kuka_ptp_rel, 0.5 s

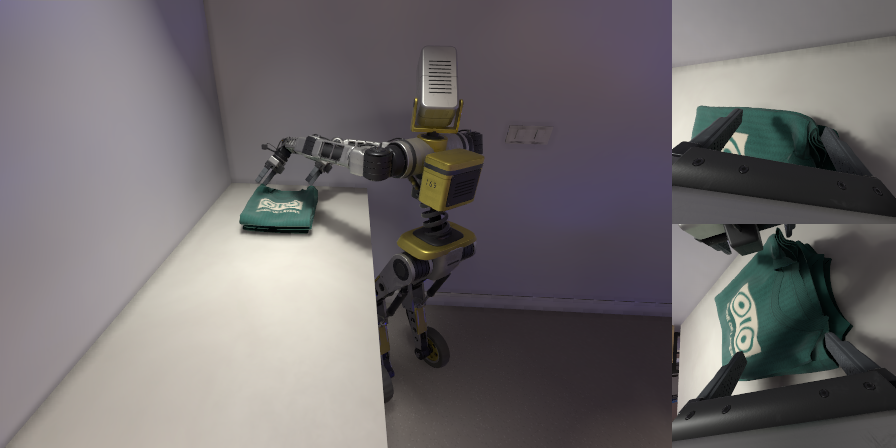R joints 72 -14 -68 41 91 -60 -4, 513 231 116, -2 71 -70, 73 -47 -50, 110. L joints 88 17 -119 27 71 -86 -118, 616 422 113, -2 71 -70, 72 -47 -50, 110. Torso joints 387. Base. Camera -721 846 685, 74 -45 -50, -52 -86 2

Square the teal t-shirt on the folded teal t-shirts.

R: PTP_REL {A1 2.07, A2 5.10, A3 -1.83, A4 7.31, A5 1.33, A6 -1.03, A7 3.85}
R: GRIP(110.0)
L: PTP_REL {A1 2.64, A2 -0.24, A3 0.88, A4 3.35, A5 0.07, A6 -2.91, A7 1.66}
